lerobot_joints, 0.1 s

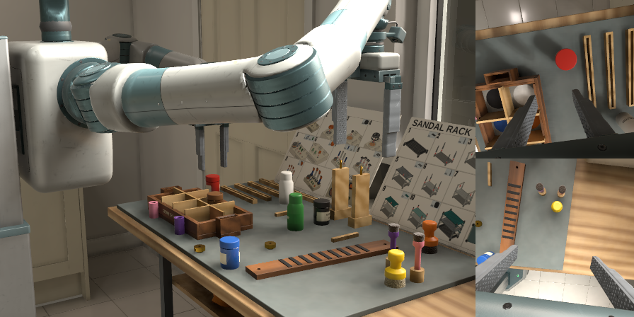R joints 111 78 -87 110 -77 110 -143, 464 -499 311, 0 0 -100, -4 -100 0, 128. L joints 99 46 -105 115 -87 79 -21, 542 223 125, -1 -1 -100, 100 0 -1, 62. Torso joints 676. Base. Camera -322 -1367 541, 50 84 -22, 86 -52 -1
{"right_j1.pos": 111.0, "right_j2.pos": 77.6, "right_j3.pos": -86.8, "right_j4.pos": 110.1, "right_j5.pos": -77.2, "right_j6.pos": 110.4, "right_j7.pos": -142.6, "right_grip.pos": 100, "left_j1.pos": 99.1, "left_j2.pos": 45.6, "left_j3.pos": -104.9, "left_j4.pos": 115.4, "left_j5.pos": -87.4, "left_j6.pos": 79.4, "left_j7.pos": -21.4, "left_grip.pos": 48, "t1.pos": 675.6, "forward.pos": 0.0, "left.pos": 0.0, "turn_left.pos": 0.0}

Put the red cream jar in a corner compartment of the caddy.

{"right_j1.pos": 111.2, "right_j2.pos": 77.5, "right_j3.pos": -86.7, "right_j4.pos": 109.9, "right_j5.pos": -77.1, "right_j6.pos": 110.7, "right_j7.pos": -142.5, "right_grip.pos": 100, "left_j1.pos": 98.6, "left_j2.pos": 49.3, "left_j3.pos": -105.9, "left_j4.pos": 110.2, "left_j5.pos": -88.0, "left_j6.pos": 79.3, "left_j7.pos": -30.2, "left_grip.pos": 48, "t1.pos": 673.2, "forward.pos": 0.0, "left.pos": -0.1, "turn_left.pos": 0.0}
